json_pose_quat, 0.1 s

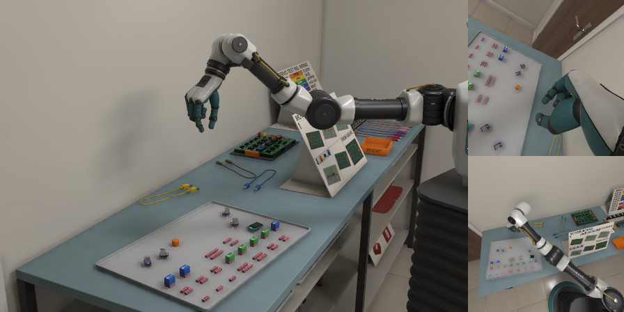R 585 -546 310, -7 -1 -100, 100 2 -7, 9, tips 15 29 124, 15 64 126, 6 44 74, -10 40 66, -22 39 59. Base. Camera 1526 628 722, -63 -71 -31, -75 66 0
{"arm": {"position": [0.585, -0.546, 0.310], "rotation": [0.023, -0.699, -0.714, 0.026], "gripper": 0.009, "thumb": [0.015, 0.029, 0.124], "index": [0.015, 0.064, 0.126], "middle": [0.006, 0.044, 0.074], "ring": [-0.010, 0.040, 0.066], "little": [-0.022, 0.039, 0.059]}, "base": [0.000, 0.000, 0.000]}

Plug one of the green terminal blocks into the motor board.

{"arm": {"position": [0.588, -0.541, 0.307], "rotation": [0.024, -0.706, -0.707, 0.030], "gripper": 0.010, "thumb": [0.015, 0.030, 0.125], "little": [-0.021, 0.039, 0.059]}}
